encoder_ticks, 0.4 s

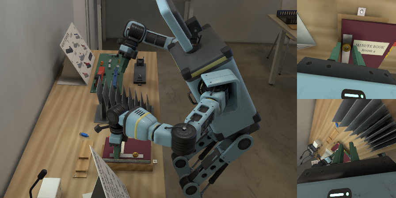R joints 123 42 -64 125 87 -89 -55, 457 -103 1066, 38 33 -86, -56 -66 -50, 18. L joints 109 55 -81 102 -96 91 -151, 516 308 860, 0 0 -100, -30 -95 0, 34. Torso joints 369. Base. Camera 633 1624 1916, -16 -85 -51, -99 16 4
3444,2522,1316,3472,3038,1033,1424,18,3287,2676,1125,3207,956,3086,326,34,369,0,0,2048

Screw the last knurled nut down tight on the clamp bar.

3443,2522,1316,3472,3038,1033,1424,18,3269,2675,1148,3207,948,3096,899,34,370,0,0,2048
